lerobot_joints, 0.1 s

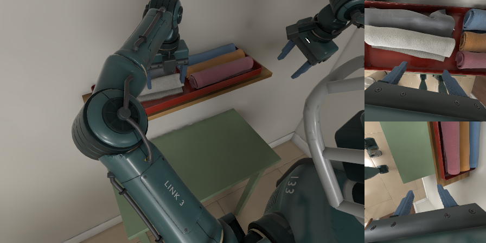R joints 134 49 -92 111 -70 100 -28, 398 -199 477, 35 -1 -94, 94 1 35, 60. L joints 133 21 -118 71 125 -89 32, 535 138 443, 14 1 -99, -16 -99 -3, 90. Torso joints 420. Base. Camera 53 316 836, 60 -29 -75, -44 -90 -1
{"right_j1.pos": 134.3, "right_j2.pos": 49.5, "right_j3.pos": -91.7, "right_j4.pos": 111.0, "right_j5.pos": -69.6, "right_j6.pos": 100.2, "right_j7.pos": -27.5, "right_grip.pos": 55, "left_j1.pos": 132.9, "left_j2.pos": 20.9, "left_j3.pos": -117.8, "left_j4.pos": 70.8, "left_j5.pos": 124.5, "left_j6.pos": -89.3, "left_j7.pos": 32.5, "left_grip.pos": 82, "t1.pos": 420.2, "forward.pos": 0.0, "left.pos": 0.0, "turn_left.pos": 0.0}

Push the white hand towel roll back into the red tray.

{"right_j1.pos": 134.4, "right_j2.pos": 49.7, "right_j3.pos": -91.6, "right_j4.pos": 111.4, "right_j5.pos": -69.3, "right_j6.pos": 100.3, "right_j7.pos": -27.3, "right_grip.pos": 55, "left_j1.pos": 133.1, "left_j2.pos": 21.0, "left_j3.pos": -118.4, "left_j4.pos": 70.6, "left_j5.pos": 125.0, "left_j6.pos": -89.3, "left_j7.pos": 33.9, "left_grip.pos": 82, "t1.pos": 420.1, "forward.pos": 0.0, "left.pos": -0.1, "turn_left.pos": 0.0}
